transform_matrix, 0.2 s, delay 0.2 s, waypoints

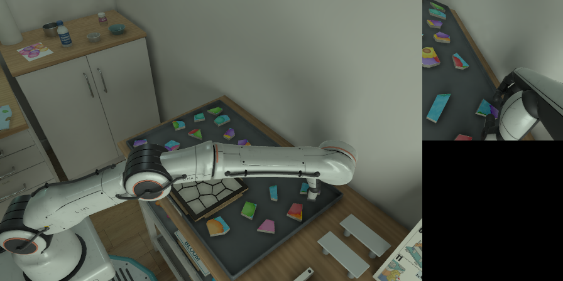R 791 -283 28, 1 0 -100, 82 57 1, 20, tips 24 38 154, 24 96 156, 9 62 105, -14 57 93, -31 55 84. Base. Camera 194 -623 807, 41 61 -68, 82 -58 -3
matrix: -0.570 0.822 0.015 0.791 0.822 0.570 0.003 -0.283 -0.006 0.014 -1.000 0.028; gripper: 0.020; thumb: 0.024 0.038 0.154; index: 0.024 0.096 0.156; middle: 0.009 0.062 0.105; ring: -0.014 0.057 0.093; little: -0.031 0.055 0.084
base: 0.000 0.000 0.000

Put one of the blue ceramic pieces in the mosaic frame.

matrix: -0.617 0.787 0.020 0.793 0.787 0.617 0.012 -0.280 -0.003 0.023 -1.000 0.026; thumb: 0.024 0.037 0.155; middle: 0.009 0.062 0.106; ring: -0.015 0.057 0.094; little: -0.030 0.055 0.084
base: 0.000 -0.001 0.000
